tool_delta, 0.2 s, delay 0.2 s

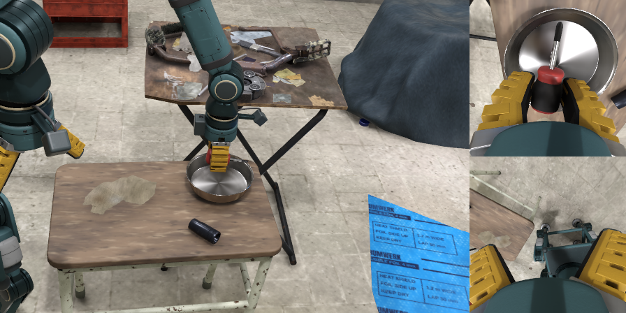R -210 491 561, 0 100 0, -63 0 -77, 87. L 45 761 974, 0 100 0, 9 0 -100, 32. Camera 1321, 7 61 79, 99 -11 0

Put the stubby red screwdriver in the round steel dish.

R500500500 L500499535501500500495
